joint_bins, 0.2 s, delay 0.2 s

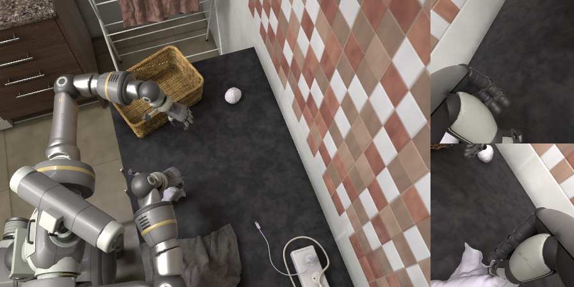R joints 139 6 -82 111 -114 82 -110, 581 173 170, 0 0 -100, 79 61 0, 0, tips 12 32 105, 18 41 105, 4 40 106, -11 38 103, -24 40 92. L joints -46 85 95 115 95 -61 -2, 620 405 134, 0 0 -100, -93 38 0, 28, tips 13 -19 105, 18 -60 105, 3 -60 105, -10 -60 102, -23 -62 92. Torso joints 83. Camera 708 -334 1529, 2 42 -91, 99 -10 -2

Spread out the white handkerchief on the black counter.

132 140 136 131 138 131 121 1 128 128 128 128 128 128 128 128 128 128 128 128 128 128 128 128 128 128 128 128 128 128 89 128 128 128 128 128 128 128 128 128 128 128 128 128 128 128 128
